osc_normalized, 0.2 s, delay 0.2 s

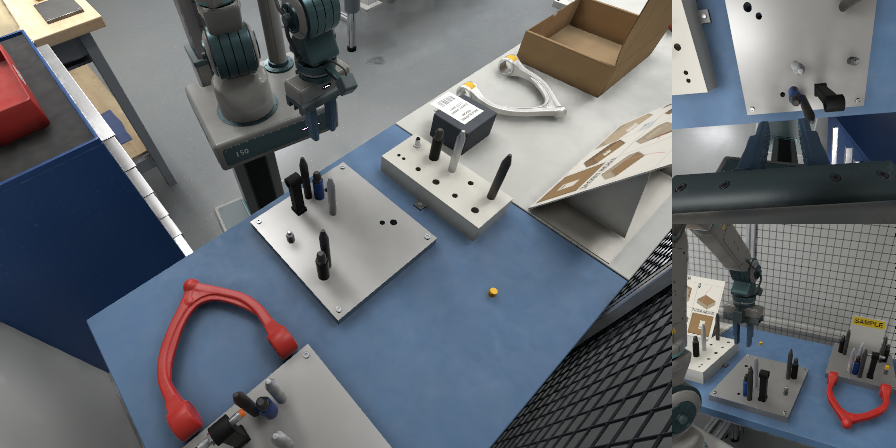R 402 66 221, 0 0 -100, 21 -98 0, 31. Camera 934 -162 711, -53 24 -81, 47 88 -4

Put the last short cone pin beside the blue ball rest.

[0.098, 0.266, -0.006, 0.000, 0.000, 0.000, 0.44]
